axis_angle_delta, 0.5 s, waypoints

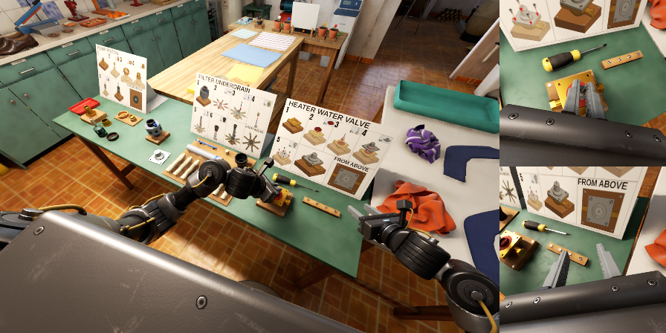R 495 -230 129, 74 36 -58, 44 -90 0, 46. L 502 47 106, 53 -46 -71, -65 -76 1, 11. Base. Camera 122 23 703, 58 20 -79, 32 -95 0

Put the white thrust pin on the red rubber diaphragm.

right position: 0.0 0.1 0.0
left position: 0.1 -0.2 -0.4; rotation: -0.49 -0.85 0.21 0.3; gripper: 0.8
base: 0.0 0.0 0.0
